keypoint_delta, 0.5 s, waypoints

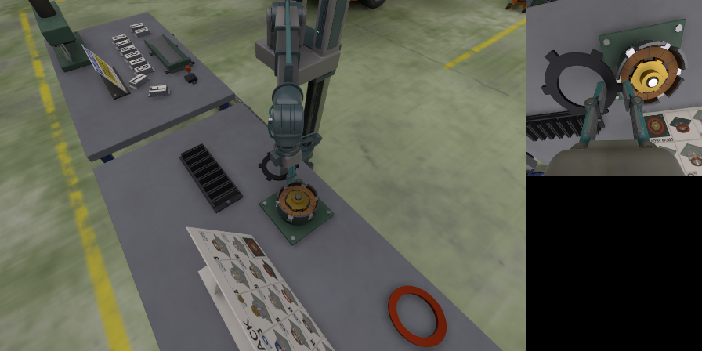R 62 619 450, 5 100 2, 47 -1 -88, 28. Base. Camera 735, -2 81 59, 100 2 0

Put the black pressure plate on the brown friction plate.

R563495396509501476487501528 B500500500
